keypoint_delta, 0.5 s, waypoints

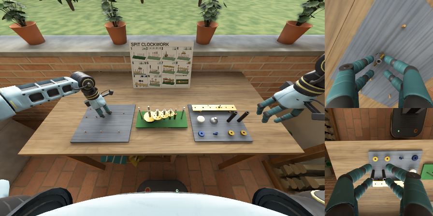R 407 345 230, 0 100 0, -100 0 0, 29, tips 19 -22 131, 19 22 131, -19 22 131, -19 -22 131. L -333 510 367, 0 100 0, 60 0 -80, 21, tips 19 19 131, 19 -19 131, -19 -19 131, -19 19 131. Base. Head 0 52. Camera 552, 0 79 61, 100 0 0

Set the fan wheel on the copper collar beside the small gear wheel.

R500500500504500500495500500t500500500i500500500m500500500r500500500 L500500500491500512509500488t500493500i500509500m500508500r500491500 B500500500
